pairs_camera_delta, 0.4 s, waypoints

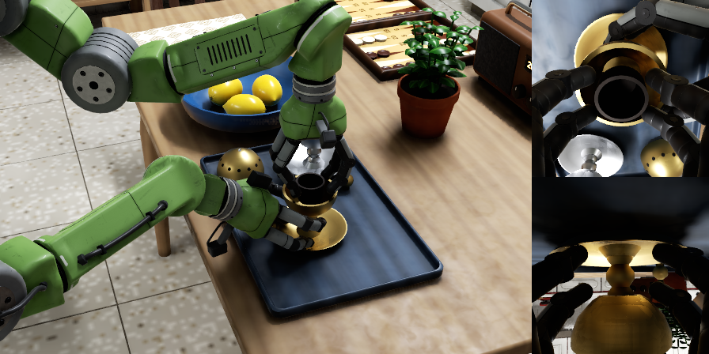R 53 67 1145, 70 22 68, -52 -49 70, 50, tips 18 -33 147, 18 33 147, -18 32 147, -18 -33 147. L 68 6 1112, 1 82 58, -98 11 -14, 38, tips 18 27 146, 18 -27 146, -18 -27 147, -18 27 147. Camera 754, -1 -82 -58

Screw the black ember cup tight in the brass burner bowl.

R: position x=-2 y=+9 z=+3 rotation rx=-0.7 ry=-0.2 rz=+0.5 grip=+7 thumb thumb_x=+1 thumb_y=-1 thumb_z=+0 index index_x=+0 index_y=+6 index_z=+1 middle middle_x=+0 middle_y=+0 middle_z=+0 ring ring_x=+0 ring_y=+0 ring_z=+0 | L: position x=+1 y=+1 z=+1 rotation rx=+0.0 ry=+1.0 rz=+0.8 grip=-12 thumb thumb_x=+0 thumb_y=-6 thumb_z=+1 index index_x=+0 index_y=+7 index_z=+0 middle middle_x=+0 middle_y=+8 middle_z=+0 ring ring_x=+0 ring_y=-2 ring_z=+0
